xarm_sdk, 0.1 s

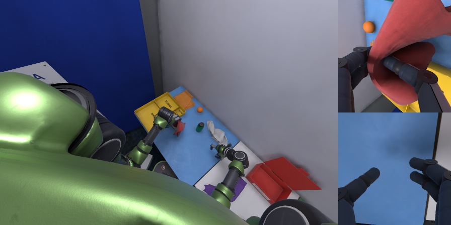R 389 -223 92, 6 12 -99, -47 -87 -14, 44, tips 0 -31 145, 12 30 146, -12 30 146. L 451 130 214, 57 -32 -76, -67 36 -65, 3, tips 0 -8 140, 12 -28 146, -12 -29 146. Base. Camera 92 27 1002, 45 21 -87, 42 -91 0
right.set_servo_cartesian([389.4, -223.2, 91.9, -172.2, 0.1, -28.5])
right.set_gripper_position(297)
right.move_thumb(0.0, -31.0, 145.5)
right.move_index(11.5, 29.9, 146.4)
right.move_middle(-11.5, 30.3, 146.4)
left.set_servo_cartesian([451.1, 130.4, 213.7, -139.2, -0.3, -118.8])
left.set_gripper_position(19)
left.move_thumb(0.0, -8.4, 139.5)
left.move_index(11.5, -27.6, 146.0)
left.move_middle(-11.5, -28.9, 145.9)
base.move(0.0, 0.0, 0.0)

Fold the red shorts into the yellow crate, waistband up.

right.set_servo_cartesian([389.3, -223.3, 91.8, -172.1, 0.1, -28.5])
right.move_thumb(0.0, -31.3, 145.4)
right.move_index(11.5, 31.0, 146.5)
right.move_middle(-11.5, 30.2, 146.4)
left.set_servo_cartesian([474.0, 166.8, 214.9, -140.8, 0.2, -118.8])
left.set_gripper_position(0)
left.move_thumb(0.0, -19.6, 132.4)
left.move_index(11.5, -11.1, 141.2)
left.move_middle(-11.5, -14.2, 142.2)
base.move(-0.1, 0.0, 0.0)
